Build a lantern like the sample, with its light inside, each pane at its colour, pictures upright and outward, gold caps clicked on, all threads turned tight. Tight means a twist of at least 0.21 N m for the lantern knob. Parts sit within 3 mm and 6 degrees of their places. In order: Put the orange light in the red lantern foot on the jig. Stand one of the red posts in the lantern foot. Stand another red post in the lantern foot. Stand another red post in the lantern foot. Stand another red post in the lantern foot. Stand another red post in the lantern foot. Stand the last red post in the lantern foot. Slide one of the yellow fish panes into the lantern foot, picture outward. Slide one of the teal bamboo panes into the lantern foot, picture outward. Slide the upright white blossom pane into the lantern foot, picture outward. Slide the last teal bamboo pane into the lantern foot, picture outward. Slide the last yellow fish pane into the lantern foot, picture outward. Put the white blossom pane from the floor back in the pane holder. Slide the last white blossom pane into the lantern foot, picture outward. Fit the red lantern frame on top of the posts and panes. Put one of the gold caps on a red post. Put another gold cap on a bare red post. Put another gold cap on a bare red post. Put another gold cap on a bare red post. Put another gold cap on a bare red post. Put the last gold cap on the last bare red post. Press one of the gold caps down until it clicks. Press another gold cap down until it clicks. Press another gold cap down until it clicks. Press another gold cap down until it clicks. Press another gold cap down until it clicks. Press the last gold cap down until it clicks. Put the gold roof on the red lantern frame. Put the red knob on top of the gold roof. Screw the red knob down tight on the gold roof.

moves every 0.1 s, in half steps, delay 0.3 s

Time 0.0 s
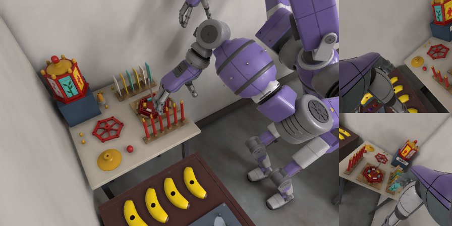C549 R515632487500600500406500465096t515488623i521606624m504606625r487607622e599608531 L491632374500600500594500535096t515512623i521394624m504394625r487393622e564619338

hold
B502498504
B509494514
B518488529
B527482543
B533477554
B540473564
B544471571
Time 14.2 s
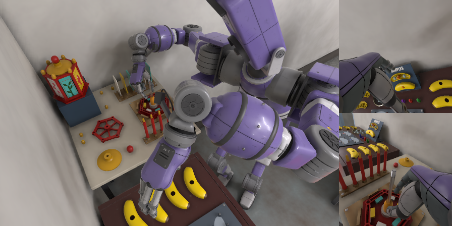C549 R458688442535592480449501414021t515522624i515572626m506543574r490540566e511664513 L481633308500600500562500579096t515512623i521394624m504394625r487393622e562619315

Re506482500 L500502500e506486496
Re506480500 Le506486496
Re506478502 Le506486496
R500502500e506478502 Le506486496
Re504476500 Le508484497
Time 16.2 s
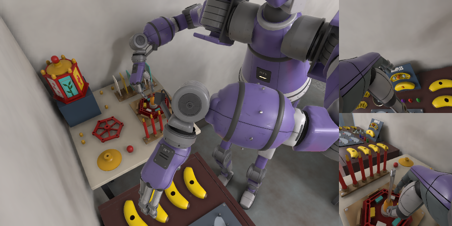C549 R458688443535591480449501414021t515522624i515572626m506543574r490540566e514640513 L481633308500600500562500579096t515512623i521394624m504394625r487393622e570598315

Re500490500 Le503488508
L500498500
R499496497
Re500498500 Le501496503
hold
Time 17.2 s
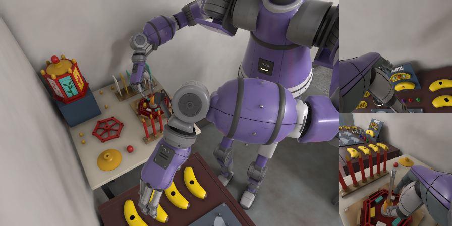C549 R458688442535592480449501414021t515522624i515572626m506543574r490540566e514636512 L481633308500600500562500579096t515512623i521394624m504394625r487393622e571593318

R483448493501496503500e464444520
R461436479502492501500t500504500i500495500e433436509
R436440462500490500500t500504500 L500498500
R413458453499490502500t500504499i501494498
R406476450499492502500t500499500i500499500e391450455
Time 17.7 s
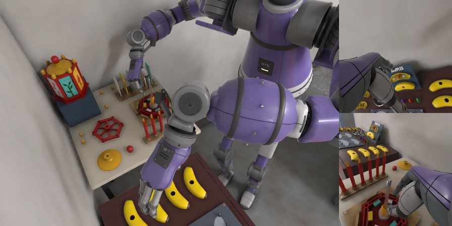C549 R456680441534592481451501413015t516525624i515567626m506543574r490540566e510630514 L481632308500600500562500579096t515512623i521394624m504394625r487393622e571593318

R404488440501490503500t500502499i500497499e381424442
R412496435501490503500t500509498i501492498m500500498r500501498e384408425
R444498422500492504500t501516496i502484495m500500497r500500497e405406426
R489500411500494504500i502488496m500500497r500500497
R540502410501492503500t499492503i498510503m500500502r500500502
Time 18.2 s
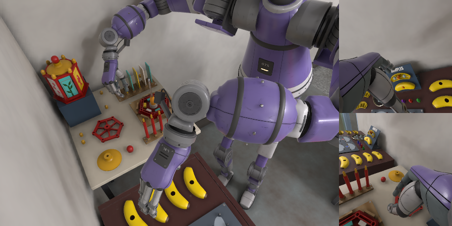C549 R433673428535592485460501408009t516529624i516562625m506543574r490540566e482615505 L481633308500600500562500579096t515512623i521394624m504394625r487393622e571593318

R575500423501490503500t499489503m500500502r500500503
R592502436498490504500m500500502
R596504442498492504500m500500501
R589512448499492502500
R580520453499492502500e488496478
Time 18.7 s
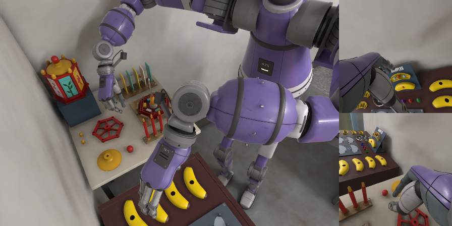C549 R438673406534593489468501405007t515531624i515563625m507543573r490540566e466600491 L481633308500600500562500579096t515512623i521394624m504394625r487393622e571593318

R549538471e486500472
R517552490e487506473
R503540499e494510482
R499518502e500510496
hold
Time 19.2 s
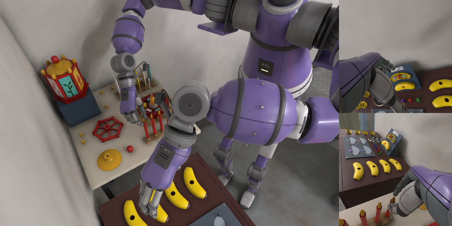C549 R457679395533594491473500404010t515529624i515564626m507543574r490540566e464599486 L481633308500600500562500579096t515512623i521394624m504394625r487393622e571593317

hold
R501498503500498500500t500501500i501497499
R500498504t500505500i501494500
hold
Ri500496500
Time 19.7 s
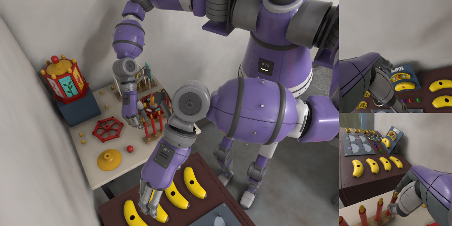C549 R457683395533594491473500404010t515529624i515564626m507543574r490540566e463600484 L481633308500600500562500579096t515512623i521394624m504394625r487393622e571593318

Rt500504500i501494500
hold
R500498500t500501500i500498499
R500492500t500505498i500494497m500500499r500500499
R500472500t501510497i501491496m500500497r500500497
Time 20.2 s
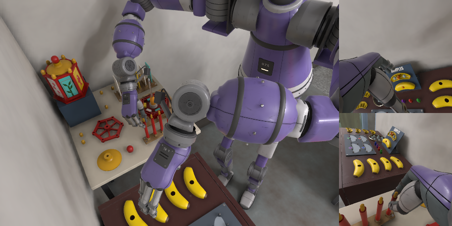C549 R457683396533594491474500403002t515533624i516558626m507543574r490540566e463600485 L481632308500600500562500579096t515512623i521394624m504394625r487393622e571593318

R498454506t501511496i502489496
R491456531500496500500t501512496m500500497r500500497
R483472562501490498500t501511497m500500497r500500497
R475486585501488498500m500500497
R474494593500488500500m500500497r500500497
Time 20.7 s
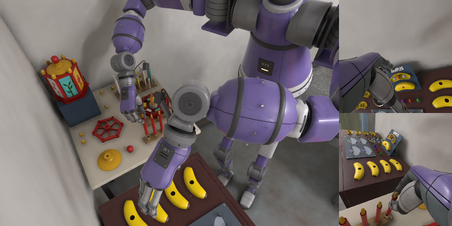C549 R456676397533594491474500403000t515534624i516556625m507543571r490540563e464600488 L481632308500600500562500579096t515512623i521394624m504394625r487393622e571593318

R473498597500488500500
R472500599500486500500m500500497r500501497e533510540
R473502597500486500500e532512533
R473504597500486500500m500500497r500501498e525510523
R471506596500488500500e517506516
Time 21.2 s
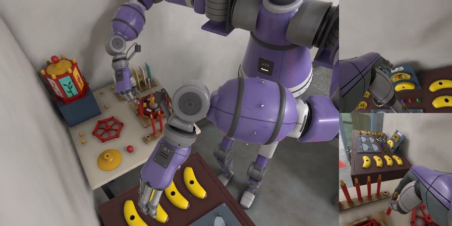C549 R450673421534594495484500401000t515535624i516556625m507544567r490540559e474599500 L481632308500600500562500579096t515512623i521394624m504394625r487393622e571593318

R473510595500488500500
R478514580500490500500m500501499r500501499
R482518558503492499500
R490512530503494499500
hold
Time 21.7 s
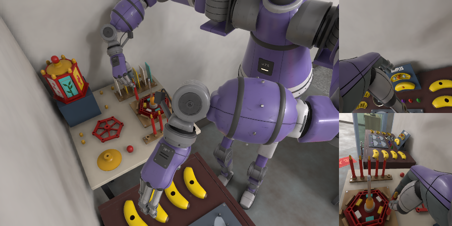C549 R443675447534594497496499400000t515535624i516556625m507544564r490542557e481602507 L481633308500600500562500579096t515512623i521394624m504394625r487393622e571593318

R500500500
hold
R503500499
R515500491
R528500484
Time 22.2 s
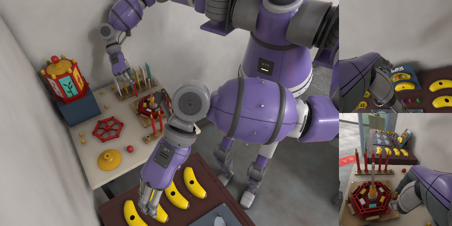C549 R441677452535594499499500400001t515535624i516556625m507545563r490542556e480602506 L481632308500600500562500579096t515512623i521394624m504394625r487393622e571593318

R530498484
R522500488
R512504492
R506508496
R503512499
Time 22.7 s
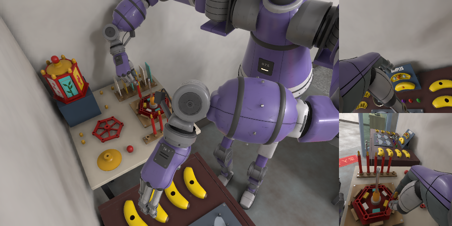C549 R446677449534594500499500400001t515535624i516556625m507545563r490542556e483602508 L481632308500600500562500579096t515512623i521394624m504394625r487393622e571593318

R502514501
R499510502
hold
hold
hold
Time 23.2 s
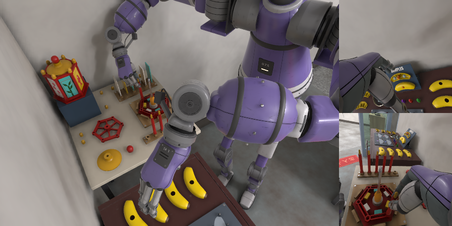C549 R448679449535594499499500400001t515535624i516556625m507545563r490542556e483602508 L481632308500600500562500579096t515512623i521394624m504394625r487393622e571593318

R501508498
R501516498
R500512500
hold
hold
Rt501508498i501492498
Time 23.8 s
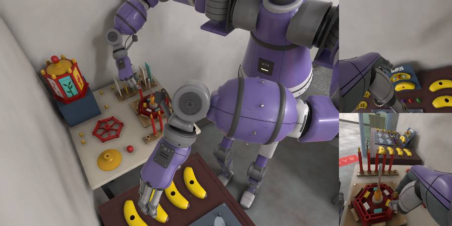C549 R448682449535594500499500400001t515535624i516556625m507545563r490542556e482602507 L481632308500600500562500579096t515512623i521394624m504394625r487393622e571593318

R500500500500498500500t500503499i500497499
Rt500499500i500501500
Rt500498500
R500498500t500498500i500502500
R500490500500502500500t500498500i500502500
R500472500t500496500i499506500m500500502r500499502
R500452500t500497500m500499505r500499505
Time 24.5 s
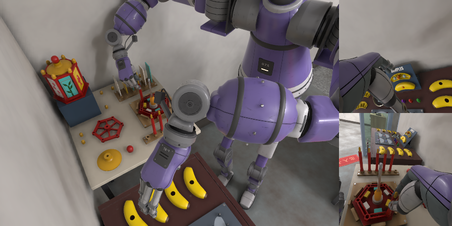C549 R448682449534594500500500400004t515533624i516558626m507545563r490542556e481602507 L481632308500600500562500579096t515512623i521394624m504394625r487393622e571593318

R502436494500496500500m500499504r500498506e518498514
R507430483500494500500m500497505r500499506e513500510
R515440454500490500500i500501500m500498504r500499505
R523462429500490500500
R527482414500490500500m499500502r500500502
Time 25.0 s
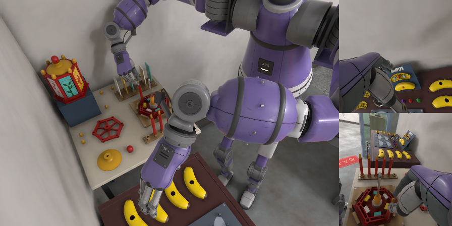C549 R448672448534594500500500400010t515529624i515564626m507544567r490541560e485601510 L481632308500600500562500579096t515512623i521394624m504394625r487393622e571593318

R532494407501490498500m499501502
R532498407500488500500
R532500407498488499500
R532500407498490499500m500501501
R531504409500490500500m500501501
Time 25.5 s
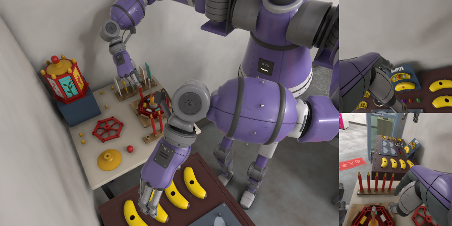C549 R454663430534594503509500400010t515529624i515565626m506542572r490540566e479600505 L481632308500600500562500579096t515512623i521394624m504394625r487393622e571593318

R529518415500490500500m500501501
R527536425500490500500m500501501
R516556452498492499500
R506568481497492501500
R502572496e485510468
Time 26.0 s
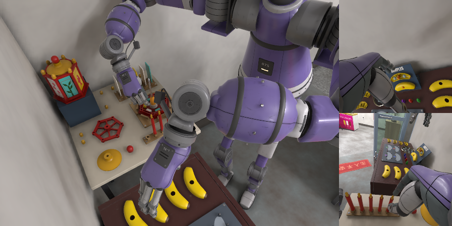C549 R462665406534594507520500402010t515529624i515565626m506543573r490540566e466599490 L481632308500600500562500579096t515512623i521394624m504394625r487393622e571593318

R500562500e489508474
R498538499
R500514500
hold
hold
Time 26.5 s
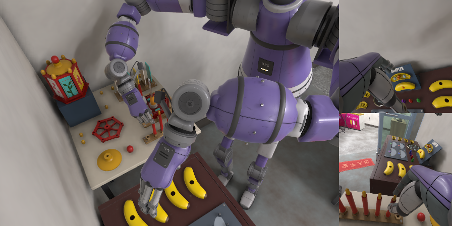C549 R464681399533594508525500403011t515529624i515565626m506544574r490540566e460601478 L481632308500600500562500579096t515512623i521394624m504394625r487393622e571593318

hold
hold
R499500502t500505500i500494500
R498498504502500501500
Ri500494500
Rt500504500i501494500
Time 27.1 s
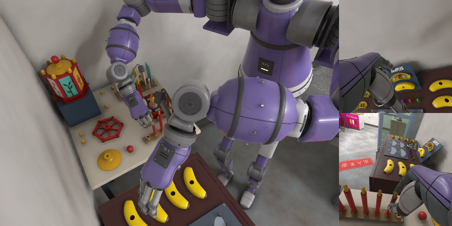C549 R464683399533594508525500403011t515529624i515565626m506544574r490540566e459601478 L481632308500600500562500579096t515512623i521394624m504394625r487393622e571593318

Rt500504500i501494500
Rt500500499i500497499
R500498500t500505498i501494497
R500492500t501509497i502491496m500500497r500500497
R500472500t501513496i502489496
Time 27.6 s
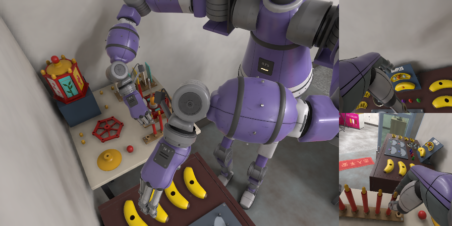C549 R464683400533594509525501403002t515534625i516558626m506544574r490540566e460601478 L481632308500600500562500579096t515512623i521394624m504394625r487393622e571593318

R496456505m500500497r500500497
R480460526t501511497m500500497r500500497
R461476551m500500497
R445494568m500500497r500500497
R440504577
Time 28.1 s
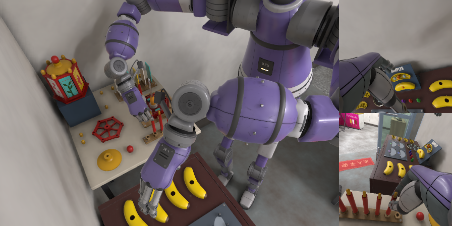C549 R464677400533594509525500403001t515535624i516557625m506544571r490540563e461600480 L481632308500600500562500579096t515512623i521394624m504394625r487393622e571593318

R436510580m500500497r500501497
R437510578500500500500
R448510567
R459508552t502511497m500500497r500501498
R477506529
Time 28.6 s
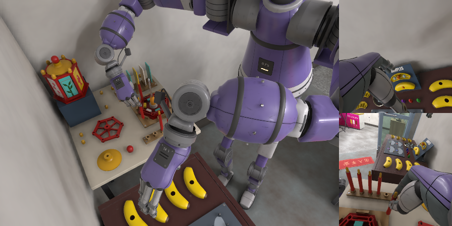C549 R450675418533594509525500403001t515535624i516557625m506544567r490541559e465599489 L481632308500600500562500579096t515512623i521394624m504394625r487393622e571593318

hold
R500500500
hold
R502500501
R514498508
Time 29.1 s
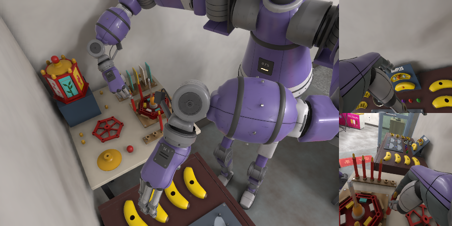C549 R441677429533594508525500403001t516535624i516557625m506544563r490542556e466599489 L481632308500600500562500579096t515512623i521394624m504394625r487393622e571593318

R528498516
R530500517
R522502514e518502520
R511504509e511504511
R505506504e503504503
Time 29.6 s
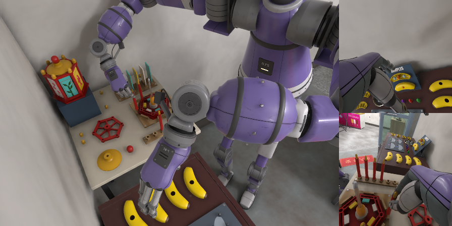C549 R444677431533594509525500403001t516535624i516557625m506544563r490542556e468599492 L481632308500600500562500579096t515512623i521394624m504394625r487393622e571593318

R502510501
R502516501
hold
R500504500
hold
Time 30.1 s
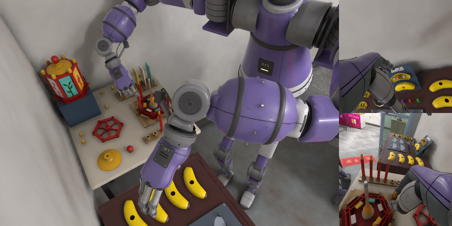C549 R447678433533594509525500403001t516535624i516557625m506544563r490542556e469599495 L481632308500600500562500579096t515512623i521394624m504394625r487393622e571593318

R500500500
R500500500
R500508500
R500516500
R500512500
hold
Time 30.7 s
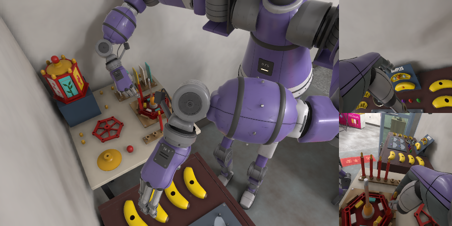C549 R447680433533594509525500403001t516535624i516557625m506544563r490542556e469600494 L481632308500600500562500579096t515512623i521394624m504394625r487393622e571593318

hold
Rt501508497i501492497m500501499r500501500
R500500500500498500500t500503499i500497499m500501500
Rt500499500i500501500m500499500r500499500
Rt500499500i500501500m500499500r500499500
R500498500t500498500i500502500
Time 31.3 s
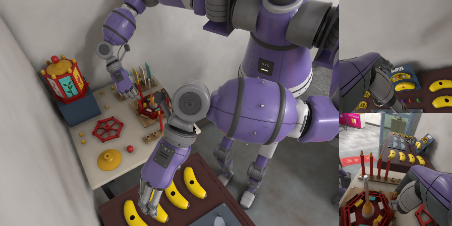C549 R447682433533594509525500403001t516535624i516557625m506544563r490542556e468600494 L481632308500600500562500579096t515512623i521394624m504394625r487393622e571593318

R500490500500502500500t500498500i500502500
R500470500t500495500i499506500m500500502r500500502
R501452498t500496500m500499505r500499505
R508432492t500498500m500500504r500498506
R517424481m500500507r500498506
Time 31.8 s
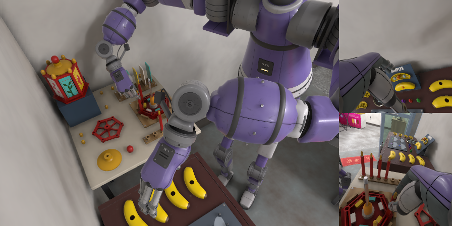C549 R447680433533594509525500403005t515532624i516560625m506544563r490542556e469600494 L481632308500600500562500579096t515512623i521394624m504394625r487393622e571593318

R536440456r500500505
R556466433m500500505
R567484417r500500502
R570498415m500500502r500500501
R569514418
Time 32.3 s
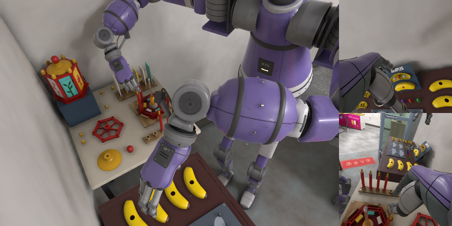C549 R453664426532594509525501403010t515529624i515565626m507543571r490540564e472598499 L481632308500600500562500579096t515512623i521394624m504394625r487393622e571593318

R561530428
R540556452
R519576475498500499500
R508580492e479508467
R500564500e487506475
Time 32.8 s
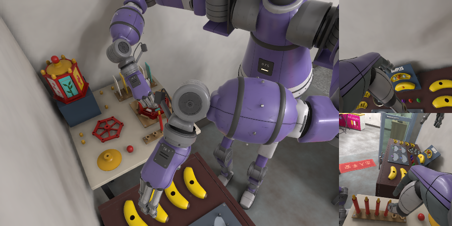C549 R470667405533594509525501403010t515529624i515565626m507543574r490540566e467599491 L481632308500600500562500579096t515512623i521394624m504394625r487393622e571593318

R497536501
hold
hold
hold
Rt500502500i500497500
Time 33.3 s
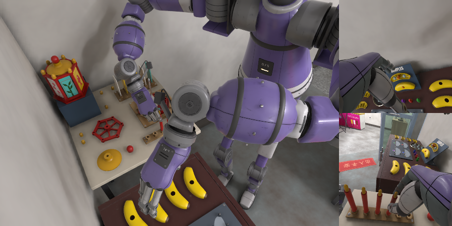C549 R471683403533594509525500403010t515529624i515565626m507543574r490540566e462601483 L481633308500600500562500579096t515512623i521394624m504394625r487393622e571593318

R499498502500498500500t500505500i501494500
R499498502500500500500
R500500500t500504500i501494500
Rt499504500i500494500
Ri500494500
R500498500t500503499i500496498
